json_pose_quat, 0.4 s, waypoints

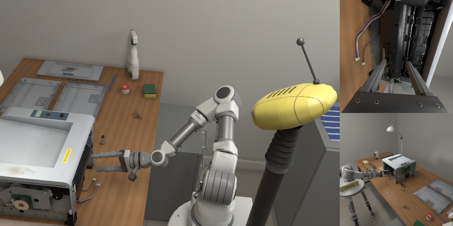R 461 -187 135, 97 -1 -24, 24 -1 97, 59. Camera 206 837 1180, 0 -80 -60, -99 -6 8
{"arm": {"position": [0.461, -0.187, 0.135], "rotation": [0.436, 0.562, 0.550, 0.437], "gripper": 0.059}}

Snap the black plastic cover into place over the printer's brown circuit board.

{"arm": {"position": [0.434, -0.186, 0.144], "rotation": [0.360, 0.611, 0.604, 0.363], "gripper": 0.080}}
